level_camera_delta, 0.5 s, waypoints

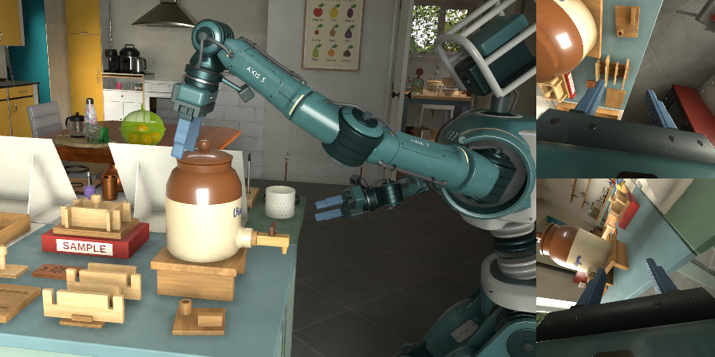R 161 437 1342, -96 24 -12, 9 71 70, 65. L -152 189 938, -26 97 3, -14 -1 -99, 65. Camera 569, 1 25 97, 100 -4 0

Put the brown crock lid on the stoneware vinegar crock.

done
